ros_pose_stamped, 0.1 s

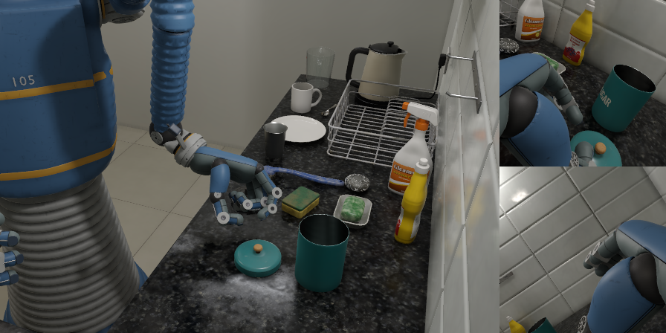R 704 -84 261, -9 97 -23, 92 17 34, 154, tips 26 -17 196, 37 167 199, 7 168 200, -22 168 194. L 641 417 74, 77 -6 -63, -8 -100 -1, 17, tips 30 -44 175, 31 -105 177, 11 -69 118, -19 -64 105. Camera 1430 29 780, -76 37 -53, 42 91 2
right_pose: {position: {x: 0.7035, y: -0.0840, z: 0.2612}, orientation: {x: -0.416, y: -0.665, z: -0.493, w: 0.376}}
right_gripper: {position: 0.1536}
right_thumb: {thumb_x: 0.0263, thumb_y: -0.0173, thumb_z: 0.1964}
right_index: {index_x: 0.0371, index_y: 0.1670, index_z: 0.1985}
right_middle: {middle_x: 0.0070, middle_y: 0.1678, middle_z: 0.1996}
right_ring: {ring_x: -0.0221, ring_y: 0.1684, ring_z: 0.1937}
left_pose: {position: {x: 0.6415, y: 0.4172, z: 0.0737}, orientation: {x: 0.902, y: -0.039, z: 0.429, w: 0.015}}
left_gripper: {position: 0.0175}
left_thumb: {thumb_x: 0.0299, thumb_y: -0.0438, thumb_z: 0.1753}
left_index: {index_x: 0.0314, index_y: -0.1050, index_z: 0.1772}
left_middle: {middle_x: 0.0106, middle_y: -0.0694, middle_z: 0.1177}
left_ring: {ring_x: -0.0185, ring_y: -0.0641, ring_z: 0.1048}

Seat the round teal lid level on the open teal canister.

right_pose: {position: {x: 0.7033, y: -0.0836, z: 0.2613}, orientation: {x: -0.416, y: -0.665, z: -0.494, w: 0.376}}
left_pose: {position: {x: 0.6427, y: 0.4145, z: 0.0645}, orientation: {x: 0.904, y: -0.037, z: 0.426, w: 0.017}}
left_gripper: {position: 0.0207}
left_thumb: {thumb_x: 0.0297, thumb_y: -0.0417, thumb_z: 0.1759}
left_index: {index_x: 0.0311, index_y: -0.1081, index_z: 0.1780}
left_middle: {middle_x: 0.0105, middle_y: -0.0699, middle_z: 0.1198}
left_ring: {ring_x: -0.0185, ring_y: -0.0643, ring_z: 0.1064}
